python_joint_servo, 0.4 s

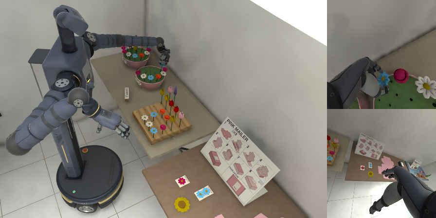R joints 93 107 -51 120 -79 91 -163, 329 -460 496, 0 0 -100, 100 0 0, 96, tips 15 -12 123, 21 106 124, 4 106 125, -13 107 122, -28 104 102. L joints 45 55 -38 52 53 -66 29, 556 601 107, -23 -15 -96, -73 -62 28, 27, tips 15 -17 124, 16 -74 126, 7 -45 63, -10 -43 56, -22 -42 50. Torso joints 819. Base. Camera 486 -1147 1321, 4 71 -70, 100 0 7
right.servo_j([1.620, 1.868, -0.883, 2.099, -1.372, 1.584, -2.852])
right.gripper.move(0.096)
right.move_thumb(0.015, -0.012, 0.123)
right.move_index(0.021, 0.106, 0.124)
right.move_middle(0.004, 0.106, 0.125)
right.move_ring(-0.013, 0.107, 0.122)
right.move_little(-0.028, 0.104, 0.102)
left.servo_j([0.780, 0.965, -0.672, 0.903, 0.917, -1.158, 0.503])
left.gripper.move(0.027)
left.move_thumb(0.015, -0.017, 0.124)
left.move_index(0.016, -0.074, 0.126)
left.move_middle(0.007, -0.045, 0.063)
left.move_ring(-0.010, -0.043, 0.056)
left.move_little(-0.022, -0.042, 0.050)
torso.move(0.819)
base.move(0.000, 0.000, 0.000)

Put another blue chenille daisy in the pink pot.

left.gripper.move(0.040)
left.move_thumb(0.015, -0.008, 0.124)
left.move_index(0.015, -0.085, 0.126)
left.move_middle(0.007, -0.044, 0.068)
left.move_ring(-0.010, -0.041, 0.060)
left.move_little(-0.022, -0.040, 0.054)
